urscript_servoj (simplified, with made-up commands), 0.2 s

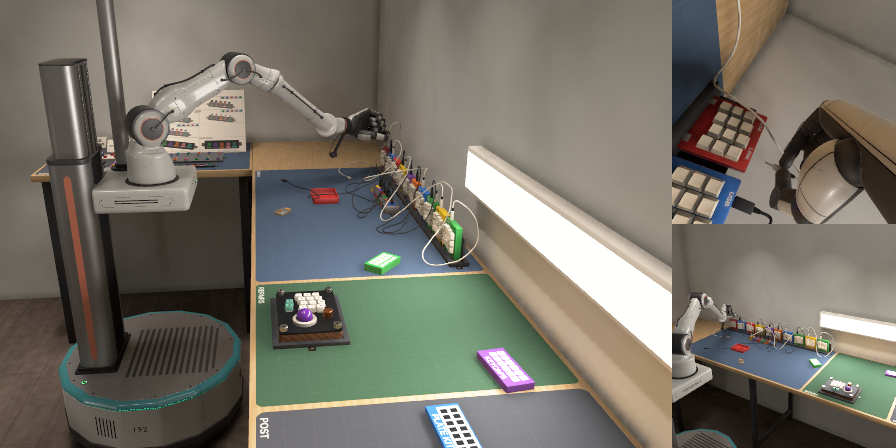R joints -25 56 72 8 -36 -67, 934 358 155, 95 -20 -23, 22 97 10, 0, tips 24 54 155, 26 76 157, 9 63 93, -15 60 83, -31 58 75. Torso joints 498. Base. Camera 420 -1954 659, 12 93 -35, 99 -12 1
servoj([-0.4282, 0.9835, 1.2580, 0.1334, -0.6357, -1.1661])
rq_move(255)
set_thumb([0.024, 0.054, 0.155])
set_index([0.026, 0.076, 0.157])
set_middle([0.009, 0.063, 0.093])
set_ring([-0.015, 0.060, 0.083])
set_little([-0.031, 0.058, 0.075])
set_torso([0.498])
set_base([0.000, 0.000, 0.0000])

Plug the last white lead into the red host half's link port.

servoj([-0.4277, 0.9962, 1.2479, 0.1333, -0.6432, -1.1663])
set_thumb([0.028, 0.076, 0.142])
set_index([0.031, 0.056, 0.144])
set_middle([0.009, 0.064, 0.090])
set_ring([-0.015, 0.061, 0.080])
set_little([-0.031, 0.059, 0.073])
set_base([0.000, 0.000, 0.0001])
